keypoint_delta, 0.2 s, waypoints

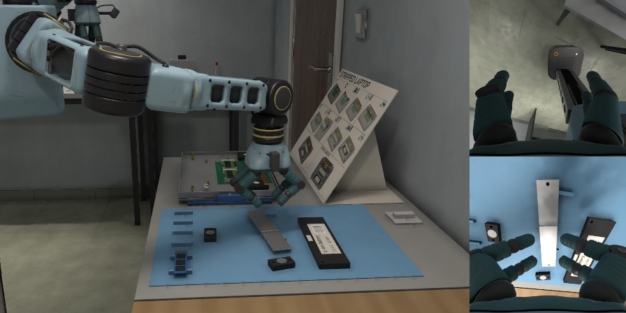R 64 372 921, 0 100 0, 97 0 23, 31, tips 19 -24 109, 19 23 110, -19 24 109, -19 -23 110. L -409 120 1427, 0 100 0, 44 0 -90, 112, tips 19 66 131, 19 -66 131, -19 -66 131, -19 66 131. Base. Camera 427, 0 28 96, 100 0 0

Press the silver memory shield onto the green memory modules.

R502509494496499497505500500t500500500i500500500m500500500r500500500 L501500501499501499499501499 B500500500
